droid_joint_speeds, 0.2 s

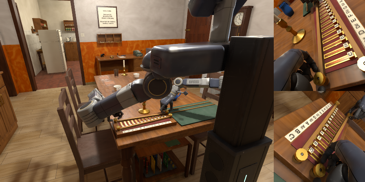R joints 37 62 -92 74 98 -64 -69, 470 -70 807, 0 0 -100, -14 99 0, 19, tips 16 23 107, 17 71 108, 6 43 72, -10 40 64, -22 39 57. L joints 63 63 -88 65 101 -72 -81, 494 308 807, -1 1 -100, -24 97 1, 19, tips 17 -23 106, 17 -71 107, 6 -44 72, -10 -40 62, -21 -40 57. Torso joints 574. Base. Camera -413 464 1375, 88 -30 -36, -33 -94 -1

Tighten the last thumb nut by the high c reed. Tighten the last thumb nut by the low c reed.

[-0.81, 0.22, 0.20, -0.98, 0.50, -1.13, -1.85, 0.81, 0.000, 0.000, 0.000, 0.000, 0.000, 0.000, 0.000, 0.000, 0.000, 0.000, 0.000, 0.009, 0.000, 0.000, 0.000, 0.74, -0.17, -0.38, 1.00, -0.79, 1.16, 2.16, 0.80, 0.000, 0.000, 0.000, 0.000, 0.000, 0.000, 0.000, 0.000, 0.000, 0.000, 0.001, 0.006, 0.002, 0.004, 0.005, 0.001, 0.000, 0.000, 0.00]
